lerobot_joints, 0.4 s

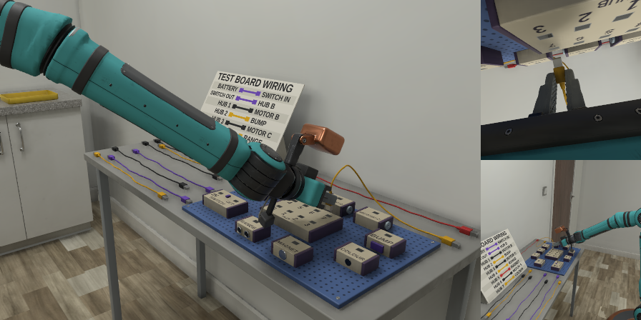R joints 58 9 116 99 25 -114, 559 -620 842, 77 -44 -46, 49 87 0, 14. Camera -285 -760 1199, 88 35 -31, 37 -93 0
{"j1.pos": 58.0, "j2.pos": 8.7, "j3.pos": 115.8, "j4.pos": 99.1, "j5.pos": 25.5, "j6.pos": -113.8, "grip.pos": 12}

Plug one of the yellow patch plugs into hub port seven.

{"j1.pos": 58.2, "j2.pos": 9.0, "j3.pos": 116.3, "j4.pos": 100.8, "j5.pos": 25.6, "j6.pos": -115.9, "grip.pos": 0}
